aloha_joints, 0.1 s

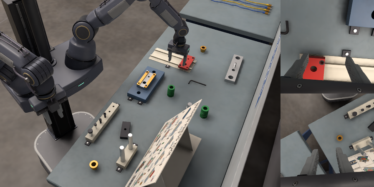R joints -16 19 -5 89 -18 76 17, 459 -196 349, 0 0 -100, 2 100 0, 35. L joints 41 39 -21 85 2 41 54, 335 595 75, 0 0 -100, -94 -35 0, 76. Torso joints 584. Base. Camera 1139 -385 1165, -51 44 -74, 66 75 0
[0.712, 0.682, -0.361, 1.479, 0.041, 0.723, 0.938, 0.69, -0.283, 0.331, -0.094, 1.559, -0.320, 1.335, 0.303, 0.32, 0.584, 0.000, 0.000, 0.000]

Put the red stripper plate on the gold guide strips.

[0.803, 0.765, -0.338, 1.287, 0.068, 0.814, 0.874, 0.69, -0.283, 0.331, -0.094, 1.559, -0.320, 1.336, 0.303, 0.32, 0.584, 0.000, 0.000, 0.000]
